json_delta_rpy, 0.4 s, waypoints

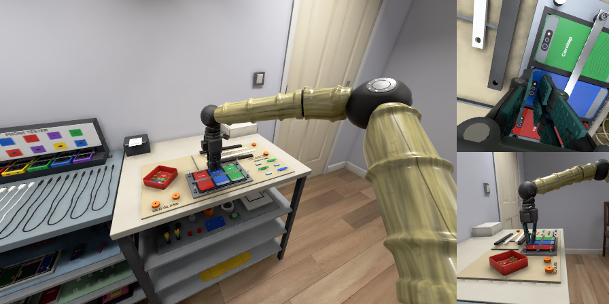R 772 28 44, -1 0 -100, -93 -36 1, 13. Camera 141 -5 475, 87 -4 -50, -5 -100 0

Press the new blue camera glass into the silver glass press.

{"arm": {"position": {"x": 0.3, "y": 0.6, "z": -0.2}, "rotation": {"roll": 0.0, "pitch": -0.1, "yaw": 0.0}, "grip": 0.26}}
